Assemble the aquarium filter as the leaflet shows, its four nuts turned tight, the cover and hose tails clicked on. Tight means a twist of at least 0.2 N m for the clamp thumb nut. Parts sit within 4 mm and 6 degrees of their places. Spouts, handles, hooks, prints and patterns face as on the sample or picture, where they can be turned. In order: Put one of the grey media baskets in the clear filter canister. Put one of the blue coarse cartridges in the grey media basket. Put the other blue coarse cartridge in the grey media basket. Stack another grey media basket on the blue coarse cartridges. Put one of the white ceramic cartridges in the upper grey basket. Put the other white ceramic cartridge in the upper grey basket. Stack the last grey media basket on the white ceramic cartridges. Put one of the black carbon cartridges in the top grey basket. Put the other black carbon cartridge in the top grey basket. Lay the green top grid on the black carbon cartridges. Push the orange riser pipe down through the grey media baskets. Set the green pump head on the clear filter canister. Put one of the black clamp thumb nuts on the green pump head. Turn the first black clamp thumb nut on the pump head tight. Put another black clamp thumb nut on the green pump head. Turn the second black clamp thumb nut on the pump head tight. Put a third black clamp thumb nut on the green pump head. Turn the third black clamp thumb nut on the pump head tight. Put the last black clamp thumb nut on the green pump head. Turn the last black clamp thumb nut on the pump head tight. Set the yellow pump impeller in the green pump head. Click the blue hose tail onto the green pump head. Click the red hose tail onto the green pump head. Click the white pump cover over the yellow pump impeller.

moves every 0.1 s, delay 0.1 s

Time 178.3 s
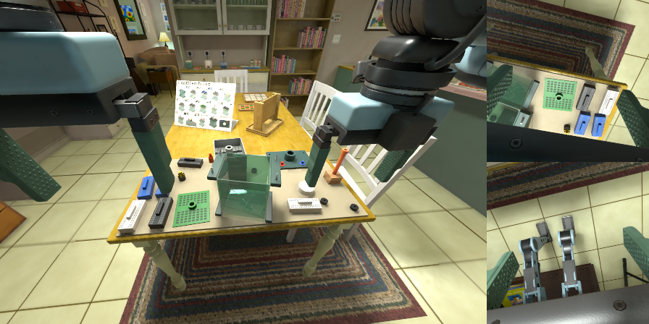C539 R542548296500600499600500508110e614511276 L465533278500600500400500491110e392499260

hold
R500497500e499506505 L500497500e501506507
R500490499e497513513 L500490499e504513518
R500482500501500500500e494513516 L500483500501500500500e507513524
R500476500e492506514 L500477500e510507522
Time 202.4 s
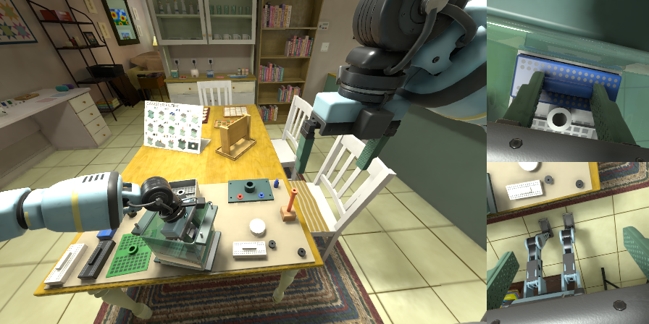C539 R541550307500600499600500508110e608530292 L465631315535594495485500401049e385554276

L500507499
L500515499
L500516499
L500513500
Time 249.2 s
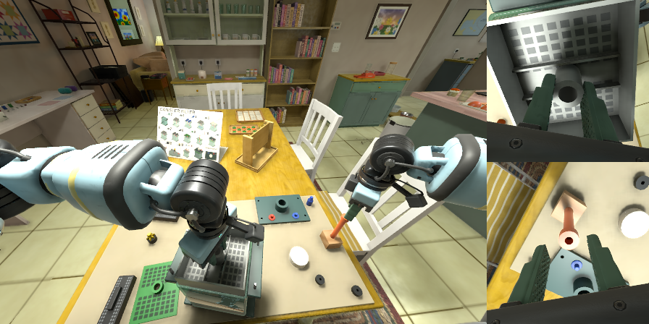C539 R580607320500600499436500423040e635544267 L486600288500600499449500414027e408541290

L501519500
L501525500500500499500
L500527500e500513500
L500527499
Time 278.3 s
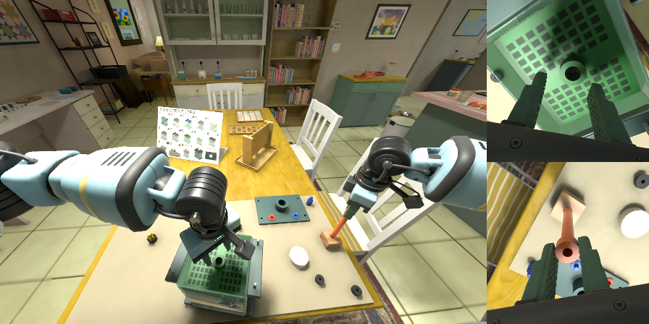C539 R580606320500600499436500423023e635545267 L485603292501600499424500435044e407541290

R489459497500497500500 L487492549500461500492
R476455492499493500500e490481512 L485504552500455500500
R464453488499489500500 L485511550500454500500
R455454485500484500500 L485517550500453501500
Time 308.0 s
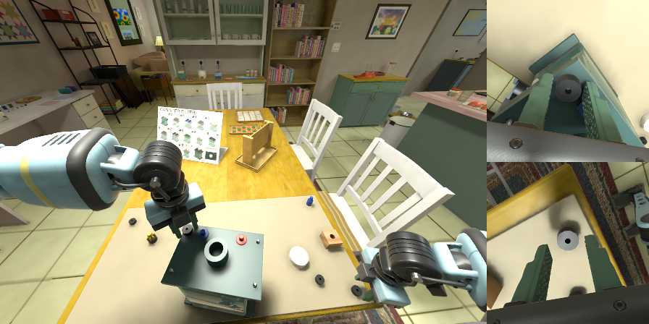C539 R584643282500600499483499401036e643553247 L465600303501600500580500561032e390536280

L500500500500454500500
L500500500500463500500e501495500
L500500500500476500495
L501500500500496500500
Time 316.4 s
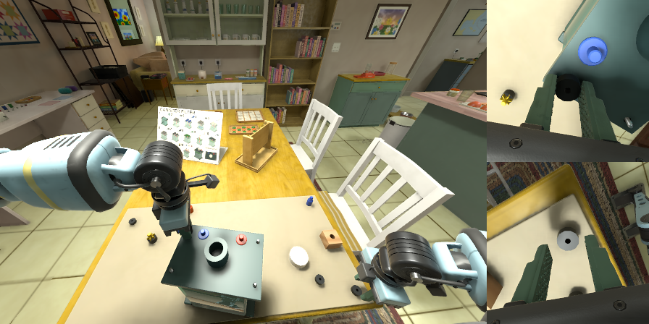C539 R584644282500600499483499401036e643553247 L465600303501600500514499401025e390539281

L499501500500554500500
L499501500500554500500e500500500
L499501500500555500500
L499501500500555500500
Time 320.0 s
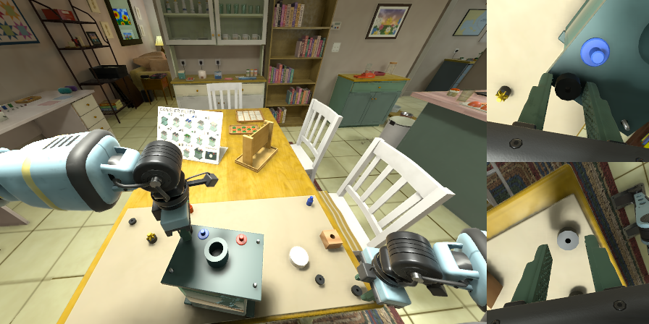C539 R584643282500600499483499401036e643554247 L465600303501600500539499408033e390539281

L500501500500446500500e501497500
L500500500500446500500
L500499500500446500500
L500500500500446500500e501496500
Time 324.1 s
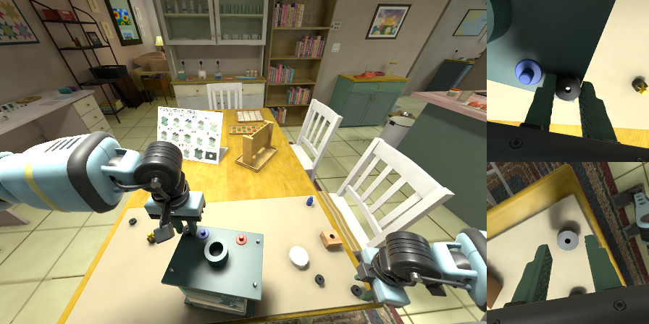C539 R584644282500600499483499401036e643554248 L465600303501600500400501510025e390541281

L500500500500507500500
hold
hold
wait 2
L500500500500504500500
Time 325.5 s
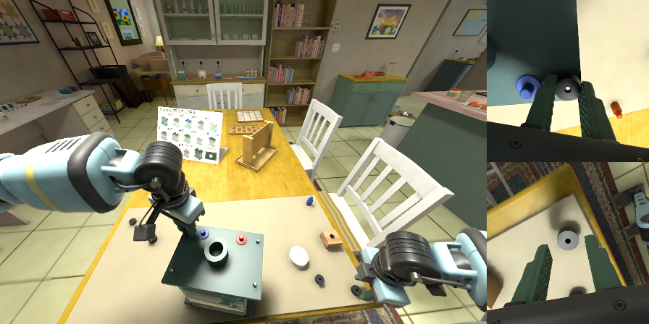C539 R584644282500600499483499401036e643554248 L465600303501600500411501546024e390542281

hold
hold
R499509500 L500500500500502500511
R498517501
R498519501
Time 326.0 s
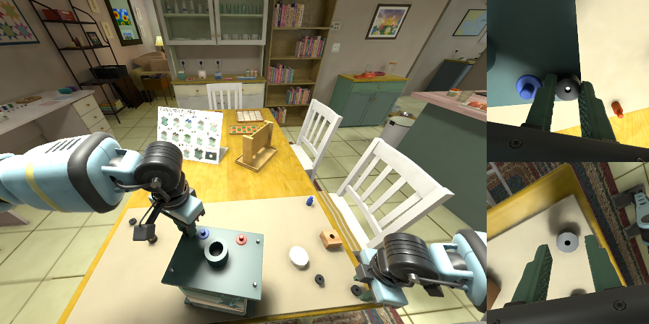C539 R584646282500600499483499402036e643554248 L465600303501600500412501547031e390542281

R499516500
R500509500
hold
hold
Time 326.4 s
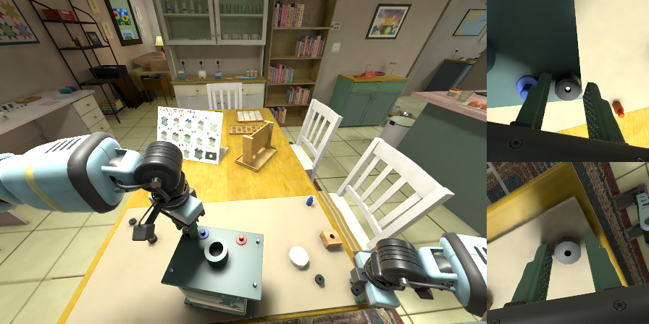C539 R584652283500600499483499401036e642556252 L465600303501600500412501547035e390542281

R500500500500500500464
hold
hold
hold
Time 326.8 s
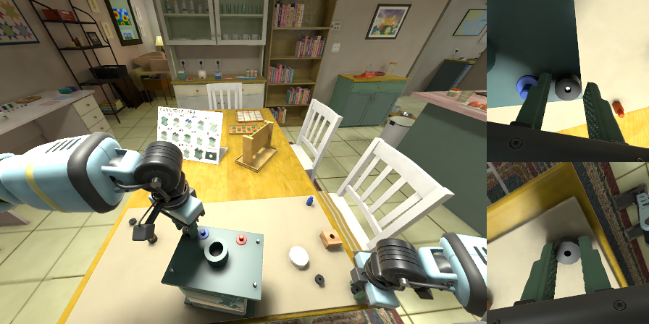C539 R584652283500600499483499401024e642556252 L465600303501600500412501547035e390542281

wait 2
R499488500500499500500 L500491500
R496475502500496500500 L496483501500498500500
R487464507500486500500e500489504 L481483509500491500500
R477458511500474500500 L465491517500482500500e481492484
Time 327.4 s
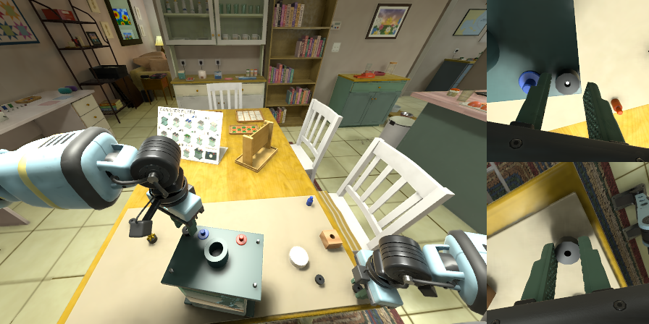C539 R583648283500600499484499401023e642555250 L465598303501600500412501547035e389541280

R471460513500463500500 L458500520500470500500
R470467511500456499500 L459508519500459500500
R470472509500453499500 L464512517500454501500
R469474508500452500500 L468512516500452501500
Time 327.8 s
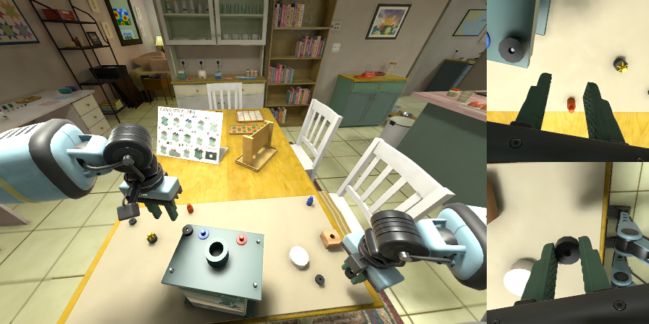C539 R572630288500600499536499407023e639551259 L448596311501600500400501505035e381540272

R467476506500453500500e481487532 L469513515500452500500e489504490
R466476505500452500500e478485534 L469513515500452500500e490503489
R466476503500452500500e476485532 L469513515500453501500e492504491
R466478501500452500500e474486530 L470515515500453501500e493506492
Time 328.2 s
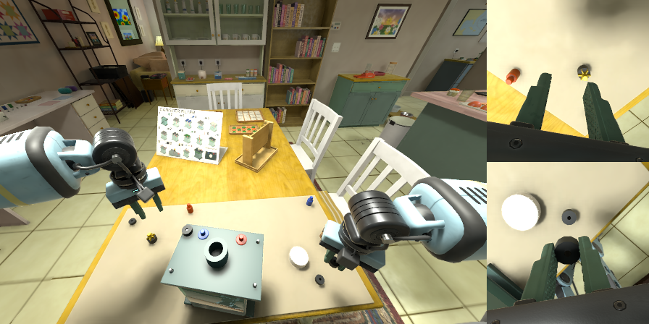C539 R558618291500600500589500454023e631546273 L435601318501600500422500437035e375542268

R465478499500452500500e472485529 L470515515501452500500
R464479497499453500500e469485528 L470516514501452500500
R463480494499452500500e466486527 L470518514500452500500
R464481492500452500500e466487524 L471518514500452500500
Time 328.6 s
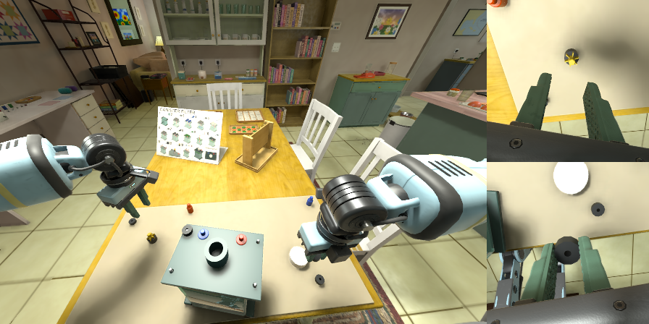C539 R543609291500600500597500524023e618539286 L421608325501600500483500401035e373545265

R465482491500453500500e465489522 L472518513500453501500
R465482489500453500500e463488520 L472517514501453501500
R463484484499452500500e460489519 L473522513500452500500
R462484482500454500500e457489517 L473520513501452500500
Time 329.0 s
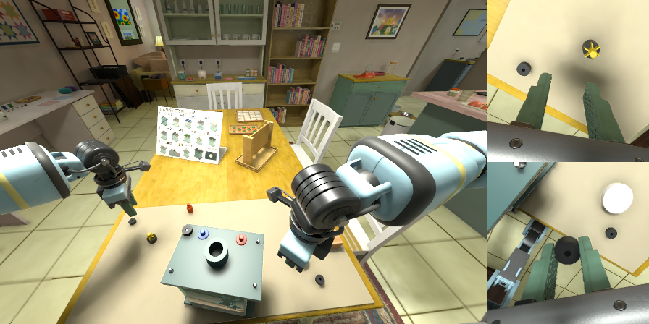C539 R527600286500600500556500583023e602533296 L409616331501600500553499415035e372548264

R462487478500463500500e454491515 L474524513501452500500
R465491477499474500500e456494512 L474527512500454501500
R474499481499486500500e465497508 L474532513500457501500
R485507488500495501500 L475539512501464500500
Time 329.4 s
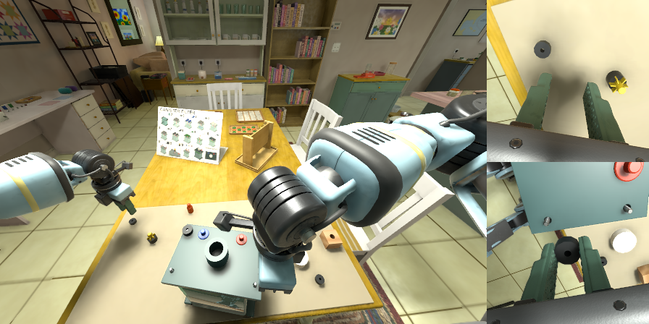C539 R511595278501600499503501600023e583530303 L397626338501600500596499471035e374553265

R493506494 L483536508501477500500
L492527504501490501500
R501500500500500500500 L498515502501497501500
R501500500
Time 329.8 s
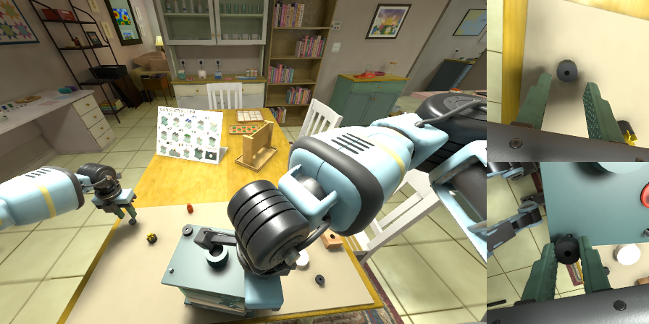C539 R506597274500600499499501600023e577530304 L390641341501600501600499508035e377560268

L500500500
hold
R500501500
R500504501
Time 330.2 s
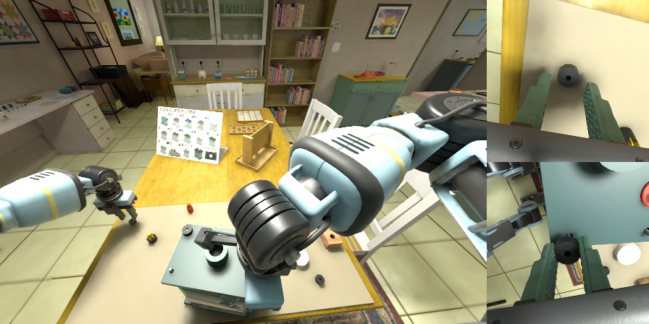C539 R506597274500600499499501600023e577530304 L389642341501600501600499509035e378561268

R500507501499500499500
R499508501
R499507501
R500507500
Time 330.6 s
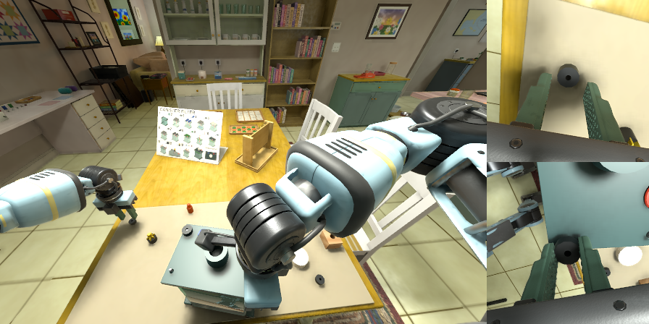C539 R506599274501600498499502600023e576532305 L389642341501600501600499508035e377561268

R500507500
R500505500
hold
hold
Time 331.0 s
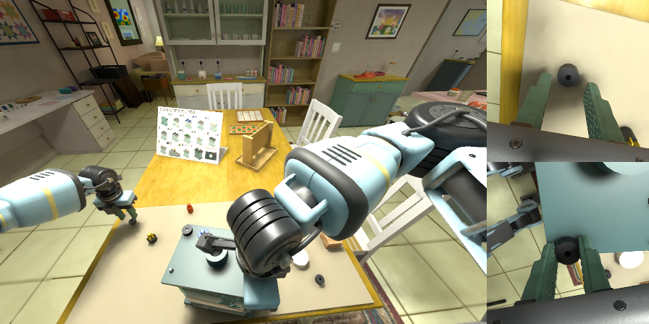C539 R506601275501600499499501600023e576533305 L389642341501600501600499508035e377561268

R500502500500509500504
R500502500500519500500
R500502500500531500500
R500502500500542500500e499496499
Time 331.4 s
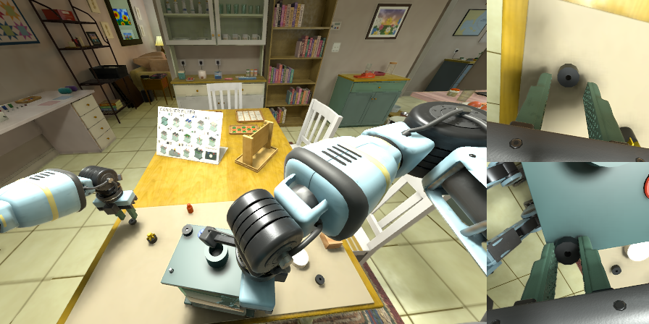C539 R506601274501600499512501599023e576533305 L389642341501600501600499508035e377561268

R500502500500549500500
R500502500500552500500
R500502500500554500500
R499502500500554500500e498494499
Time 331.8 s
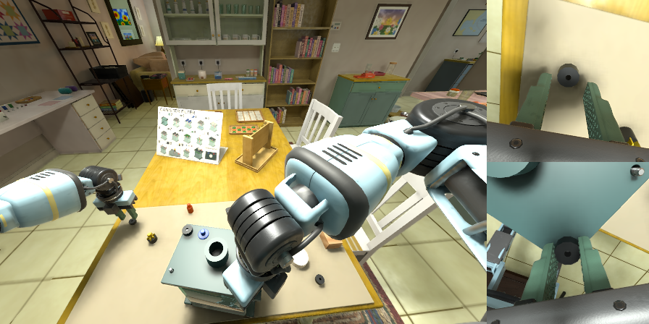C539 R506601274500600498579501561023e576532305 L389642341501600501600499508035e378561268

R499502500500554500500
R499502500500554500500
R499502500500555500500
R500502500500554500500e499496499
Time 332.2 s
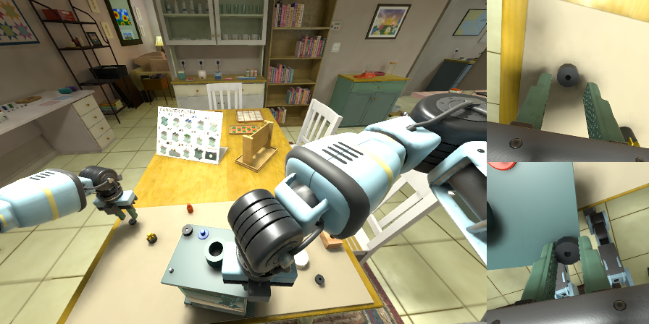C539 R506601274500600498599500486023e576530305 L389642341501600501600499508035e377561268

R500502500500554500500
R499502500500554500500
R499502500500555500500e496495499
R499502500500555500500
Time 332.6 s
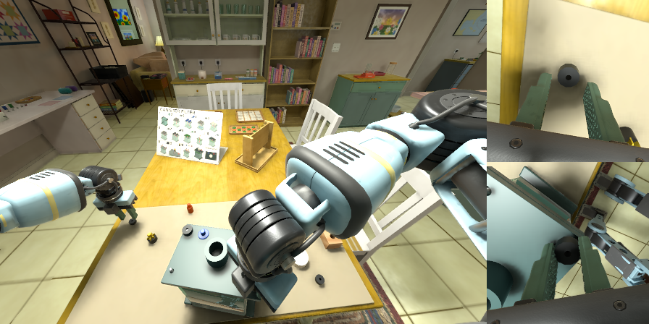C539 R506601274499600499559500419023e576529304 L389642341501600501600499508035e377561268

R500502500500554499500e497493499
R500502500500554499500
R500502500500554500500
R500502500500555500500e498494499
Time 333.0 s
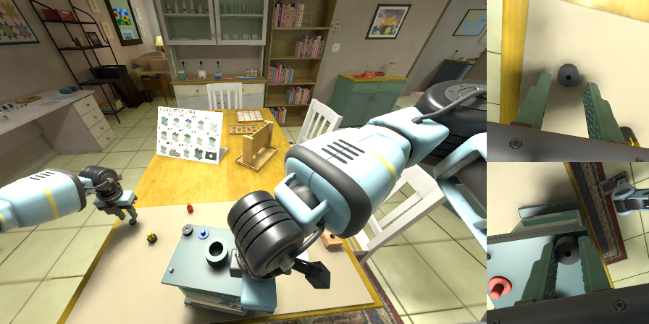C539 R506602275500600500482500402023e575526304 L389642342501600501600499508035e378561268

R500502500500555500500
R500502500500554500500
R500501500499554500500e497495498
R500501500500554500500
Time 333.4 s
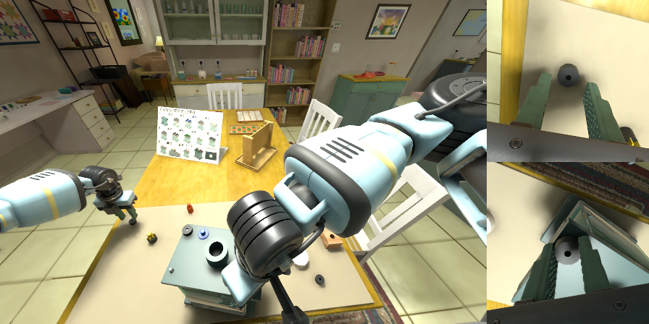C539 R506602275500600500423500437023e574523303 L389642341501600501600499508035e378561268

R500501500500554500500
R500501500500554500500e497494498
R500501500500551500500
R500501500500546500500
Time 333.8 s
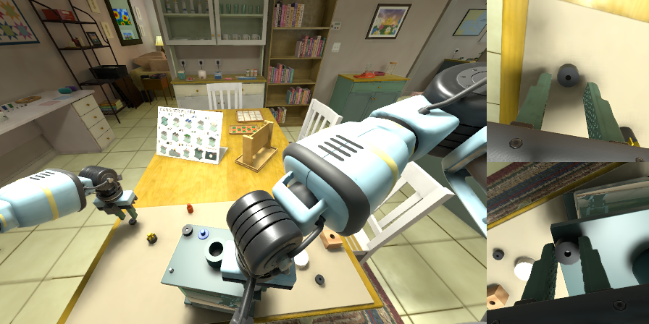C539 R506602275501600500402501521023e573521302 L389642342501600501600499508035e378561268

R500501500500536500500e497494498
R500501500500526500500
R500501500500513500500
R500501500500504500500
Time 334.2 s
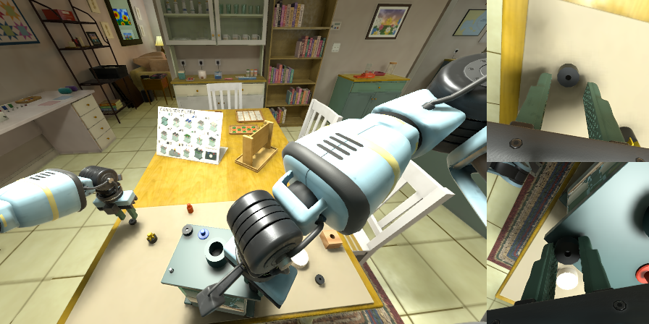C539 R506602275501600499423501564023e573518302 L389642341501600501600499508035e378561268

hold
hold
R500501500500491500510
R500501500500480500509
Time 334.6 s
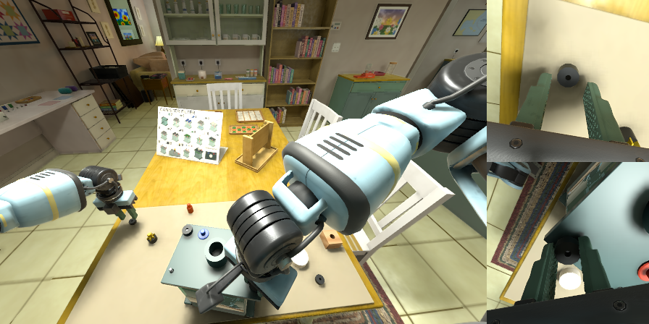C539 R506602275501600499423501564025e573518301 L389642342501600501600499508035e378561268

R500500500500468500500
R500499500500458500500
R500500499500452500500e503504502
R500500499500448500500
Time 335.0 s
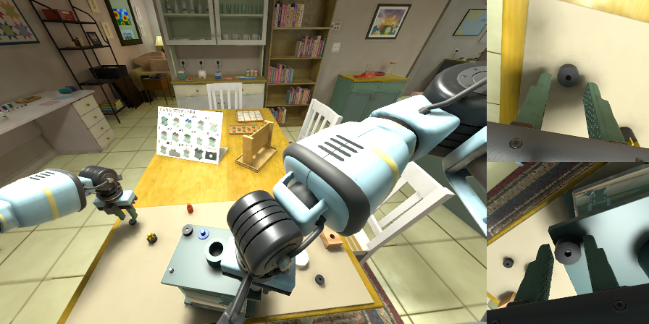C539 R506602275501600500401501517032e573520302 L389642341501600501600499508035e378561268

R500499500500446500500
R500499500499445500500e504506502
R501500500499446500500
R500500500500446500500
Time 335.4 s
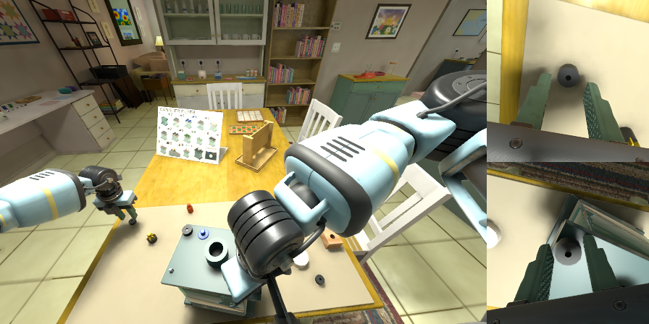C539 R506601274501600499420500440032e574523303 L389642341501600501600499508035e377561268

R500499499500446500500e501503501
R500500499500446500500
R500500500500446500500
R500500500500447500500e501504501
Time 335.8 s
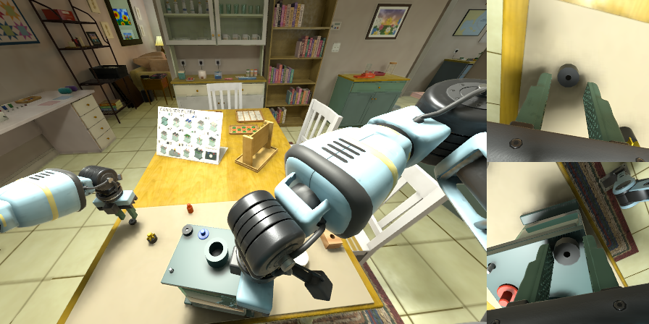C539 R507601274501600499489499401032e575525304 L389642342501600501600499508035e378561268

R500499500500447500500
R500500500500446500500
R500501500500445500500
R500500500500446500500e501504501
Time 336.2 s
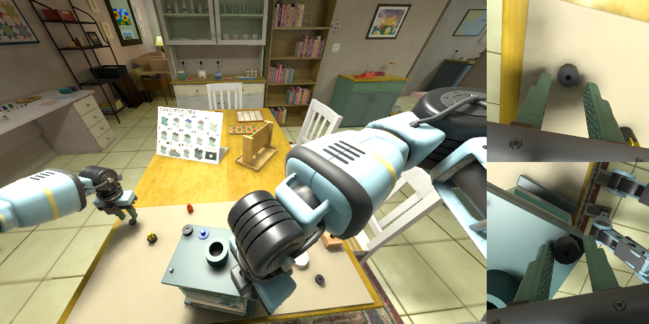C539 R507601274500600499556499417032e575528304 L389642341501600501600499508035e378561268

R500500500500446500500
R500500500500446500500
R500500500500446500500e500502500
R500500500500446500500
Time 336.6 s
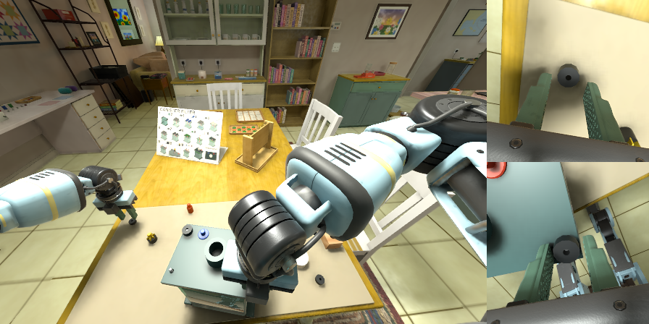C539 R506601274500600499600500494032e576530305 L389642341501600501600499508035e378561268

R500500500500446500500
R500500500500446500500
R500500501500446500500e500503500
R500500501500447499500
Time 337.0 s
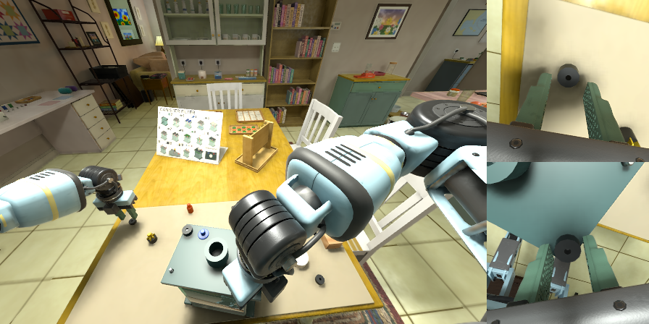C539 R506601274500600499573501568032e576532305 L389642341501600501600499508035e378561268

R500500500500449500500
R500500499500454500500
R501500500500464500500e500500500
R500500500500476500495
